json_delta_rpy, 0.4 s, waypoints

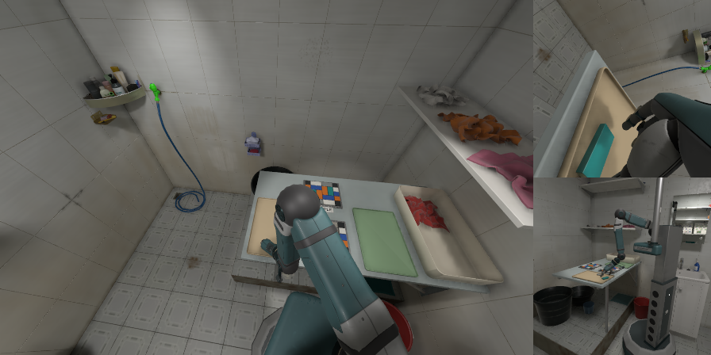R 316 359 900, 48 0 -88, 4 100 2, 55, tips 15 -1 124, 15 95 126, 7 43 74. Base. Camera 8 213 1790, 58 34 -74, 50 -86 0

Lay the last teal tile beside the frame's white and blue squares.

{"arm": {"position": {"x": 0.3, "y": -0.2, "z": -11.2}, "rotation": {"roll": -0.1, "pitch": -0.1, "yaw": -0.1}, "grip": 0.56, "thumb": {"thumb_x": 0.0, "thumb_y": 2.6, "thumb_z": 0.0}, "index": {"index_x": 0.0, "index_y": -1.9, "index_z": 0.0}, "middle": {"middle_x": 0.0, "middle_y": 0.0, "middle_z": 0.1}}}
